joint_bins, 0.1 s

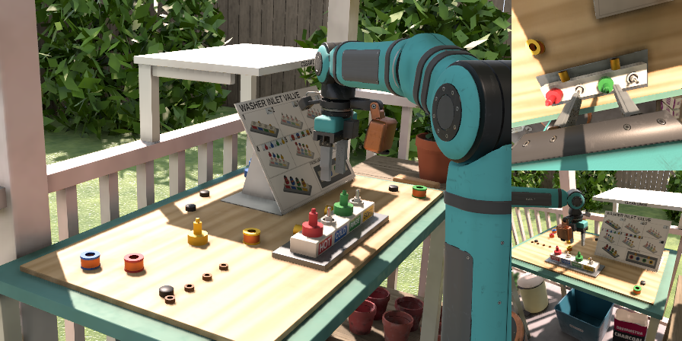R joints 19 2 93 0 85 134, 647 -197 150, 0 0 -100, 46 -89 0, 59. Base. Camera -384 609 517, 83 -49 -27, -51 -86 2

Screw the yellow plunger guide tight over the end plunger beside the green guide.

121 128 128 128 128 103 137 128 128 128
